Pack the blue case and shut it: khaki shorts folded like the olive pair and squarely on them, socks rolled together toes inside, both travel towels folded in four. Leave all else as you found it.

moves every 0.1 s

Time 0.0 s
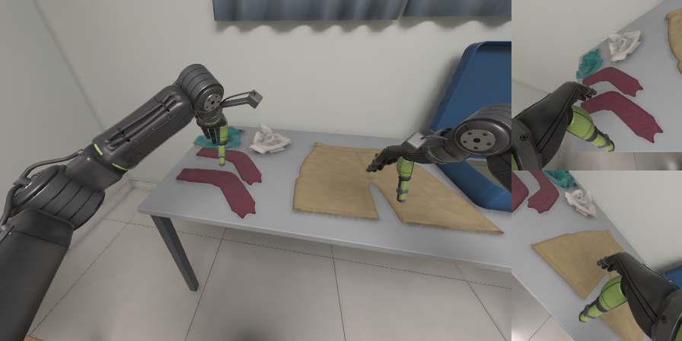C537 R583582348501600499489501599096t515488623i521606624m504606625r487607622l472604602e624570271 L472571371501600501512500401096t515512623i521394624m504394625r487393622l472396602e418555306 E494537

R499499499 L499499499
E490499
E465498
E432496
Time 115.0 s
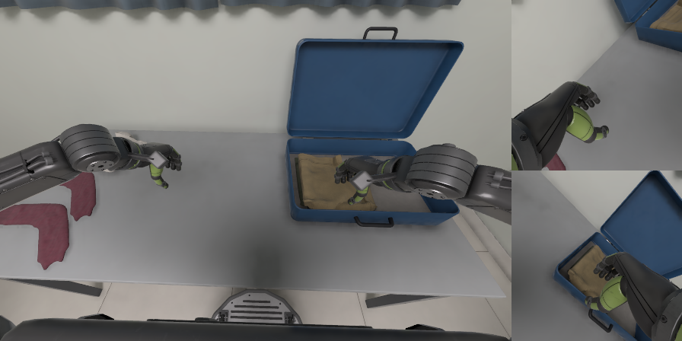C550 R556604324500600500484500599050t514515625i521579625m504579626r487579622l472581610e627564262 L437604336500600500481500402049t515486624i521421625m504421625r487420622l472418609e369563268 E501550

B494567500
B494567500
B493568500
B493568501
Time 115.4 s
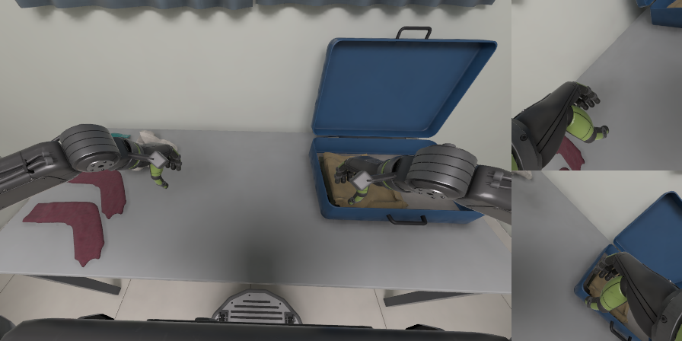C550 R556604324500600500484500599050t514515625i521579625m504579626r487579622l472581610e627563261 L437604336500600500481500402049t515486624i521421625m504421625r487420622l472418609e369563268 E501550

B494569500
B494570500
B493569500
B493570501
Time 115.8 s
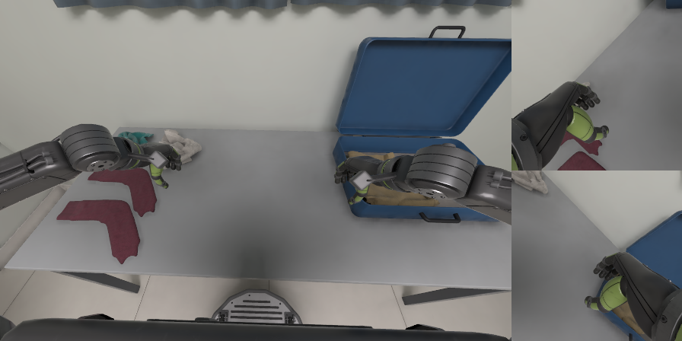C550 R556604324500600500484500599050t514515625i521579625m504579626r487579622l472581610e627564261 L437604336500600500481500402049t515486624i521421625m504421625r487420622l472418609e368563268 E501550

B493569501
B493568500
B494567500
B494566500
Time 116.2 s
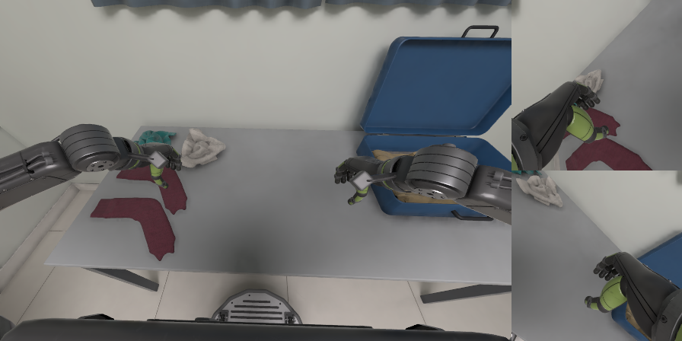C550 R556604324500600500484500599050t514515625i521579625m504579626r487579622l472581610e628564262 L437604336500600500481500402049t515486624i521421625m504421625r487420622l472418610e369563268 E501550

B494565500
B494563500
B494561501
B494558501
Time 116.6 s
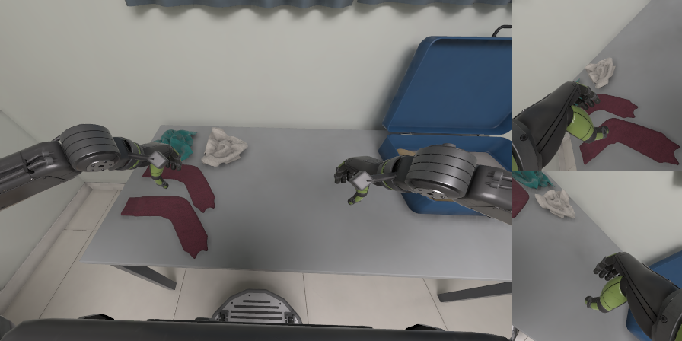C550 R556604324500600500484500599050t514515625i521579625m504579626r487579622l472581610e625564261 L437604336500600500481500402049t515486624i521421625m504421625r487420622l472418610e366563268 E501550

B495557500
B495554500
B495552500
B495549500
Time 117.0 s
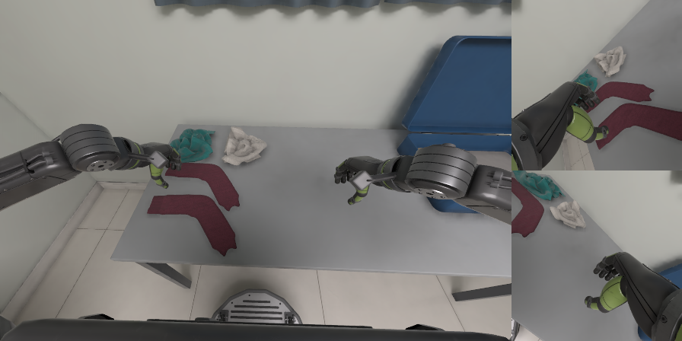C550 R556604324500600500484500599050t514515625i521579625m504579626r487579622l472581610e628564262 L437604336500600500481500402049t515486624i521421625m504421625r487420622l472418609e369563268 E501550

B496545500
B496543500
B496540500
B497536500
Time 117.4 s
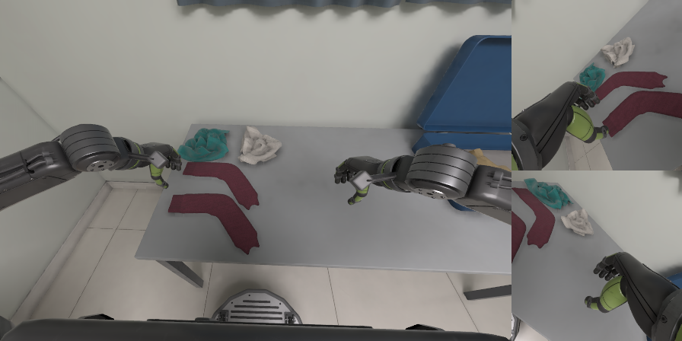C550 R557604324500600500484500599050t514515625i521579625m504579626r487579622l472581610e628564262 L437604336500600500481500402049t515486624i521421625m504421625r487420622l472418610e369563268 E501550

B497532500
B497528500
B497525500
B498521500
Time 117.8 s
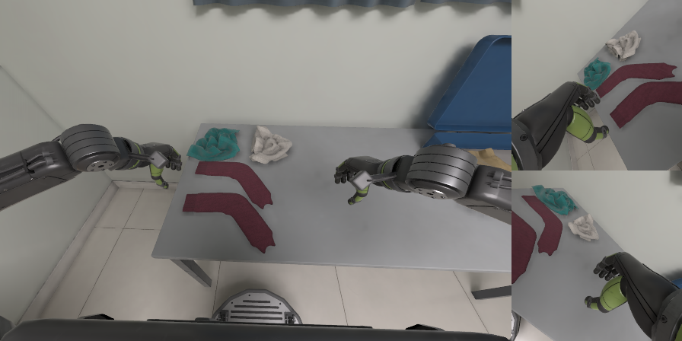C550 R557604324500600500484500599050t514515625i521579625m504579626r487579622l472581610e627563261 L437604336500600500481500402049t515486624i521421625m504421625r487420622l472418609e368563268 E501550

B499517500
B499513501
B499509500
B499505500
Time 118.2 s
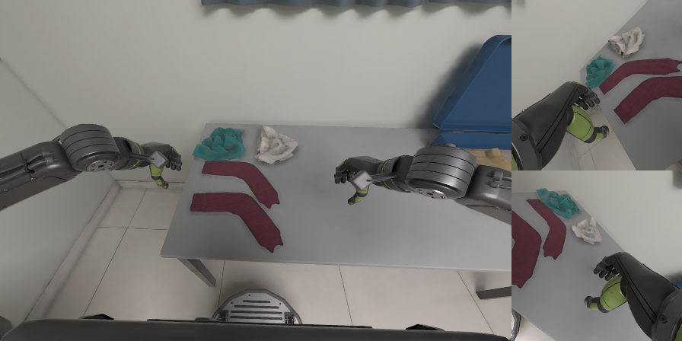C550 R557604324500600500484500599050t514515625i521579625m504579626r487579622l472581610e628564261 L437604336500600500481500402049t515486624i521421625m504421625r487420622l472418609e369563268 E501550

hold
hold
hold
hold
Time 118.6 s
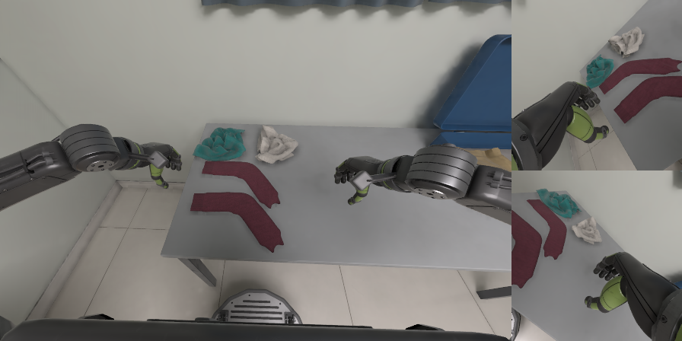C550 R556604324500600500484500599050t514515625i521579625m504579626r487579622l472581610e627564262 L437604336500600500481500402049t515486624i521421625m504421625r487420622l472418609e368563268 E501550

hold
hold
hold
hold
hold
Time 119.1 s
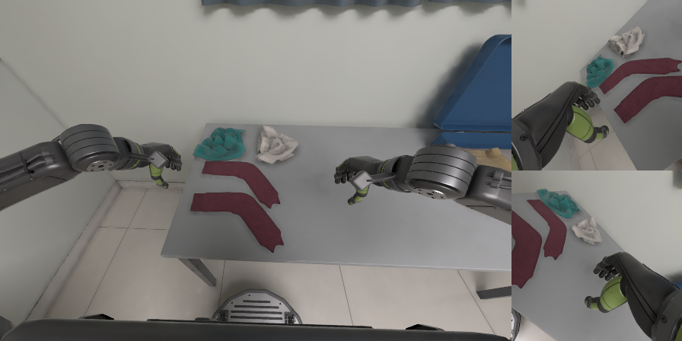C550 R556604324500600500484500599050t514515625i521579625m504579626r487579622l472581610e627563262 L437604336500600500481500402049t515486624i521421625m504421625r487420622l472418609e369563268 E501550

R500503499e500504500 L500503499e500504500
R500510499e500511500 L500510499e500511500
R500518499e500518500 L500518499e500518500
R500524499e500522500 L500524499e500522500
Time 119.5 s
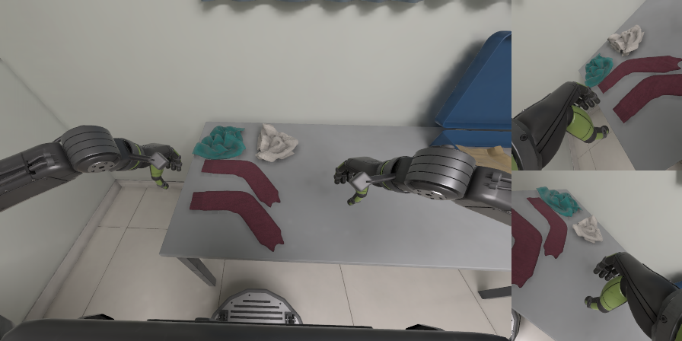C550 R556604324500600500484500599050t514515625i521579625m504579626r487579622l472581610e627565261 L437604336500600500481500402049t515486624i521421625m504421625r487420622l472418609e369564268 E501550

R500525499e500523500 L500525499e500523500
R500522499e500522500 L500522499e500522500
R500519499e500521500 L500519499e500521500
R500519499e500521500 L500519499e500521500
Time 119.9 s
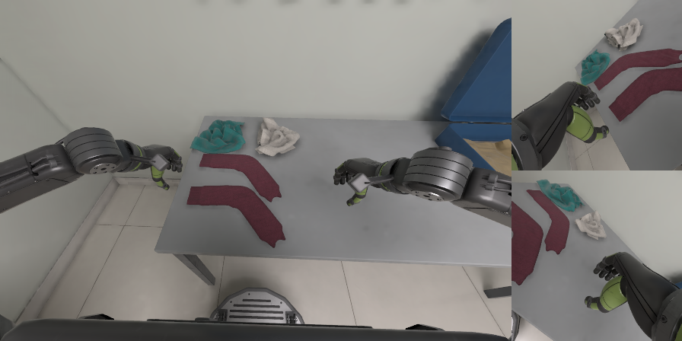C550 R556605324500600500484500599050t514515625i521579625m504579626r487579622l472581610e627565262 L437606336500600500481500402049t515486624i521421625m504421625r487420622l472418610e369564268 E501550

R500521499e500522500 L500520499e500521500
R500517499e500521500 L500517499e500521501
R500510499e500516501 L500510500e500516501
hold
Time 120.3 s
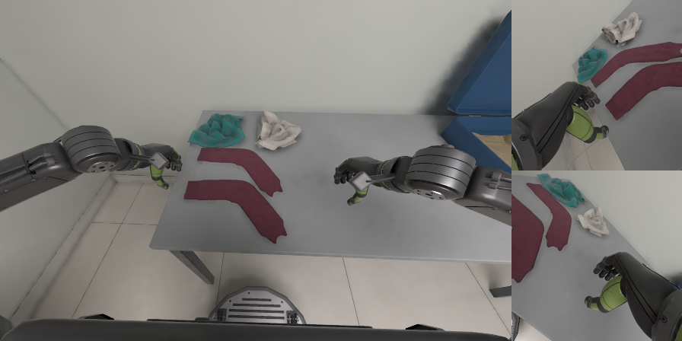C550 R556604324500600500484500599050t514515625i521579625m504579626r487579622l472581610e627564262 L437604336500600500481500402049t515486624i521421625m504421625r487420622l472418609e369562268 E501550

L500499499
hold
L500500499
hold
